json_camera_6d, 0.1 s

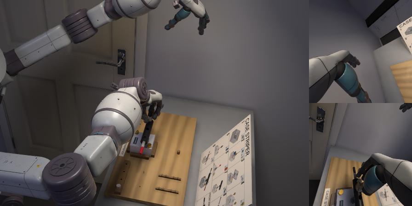R -21 56 1506, -3 76 65, 66 -48 59, 17, tips 21 39 153, 34 77 155, 9 77 154. L 123 -301 1469, -27 52 81, -95 -4 -30, 119, tips 21 14 152, 30 -130 154, 6 -130 154. Base. Camera 1157, 6 -78 -63
{"right": {"position": [-0.021, 0.056, 1.506], "rotation": [-0.754, -0.442, 0.485, 0.656, -0.476, 0.586], "gripper": 0.017, "thumb": [0.021, 0.039, 0.153], "index": [0.034, 0.077, 0.155], "middle": [0.009, 0.077, 0.154]}, "left": {"position": [0.123, -0.301, 1.469], "rotation": [0.122, 0.854, -0.505, -0.955, -0.038, -0.295], "gripper": 0.119, "thumb": [0.021, 0.014, 0.152], "index": [0.030, -0.130, 0.154], "middle": [0.006, -0.130, 0.154]}, "base": [0.000, 0.000, 0.000]}

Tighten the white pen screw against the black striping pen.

{"right": {"position": [-0.020, 0.056, 1.506], "rotation": [-0.922, -0.287, 0.259, 0.383, -0.595, 0.706], "gripper": 0.017, "thumb": [0.021, 0.039, 0.153], "index": [0.034, 0.076, 0.155], "middle": [0.009, 0.077, 0.154]}, "left": {"position": [0.123, -0.301, 1.470], "rotation": [0.122, 0.854, -0.505, -0.954, -0.038, -0.296], "gripper": 0.119, "thumb": [0.021, 0.013, 0.152], "index": [0.030, -0.130, 0.154], "middle": [0.006, -0.130, 0.154]}, "base": [0.000, 0.000, 0.000]}
